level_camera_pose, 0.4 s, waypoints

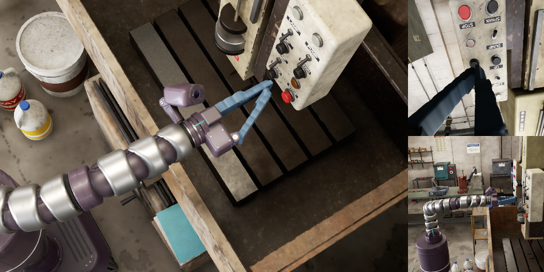R 208 1206 513, 84 0 54, -54 0 84, 0. Camera 2820, 5 95 31, 100 -5 0
R552802378584500554446500584000

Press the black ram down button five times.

R559801380585499553447500585000
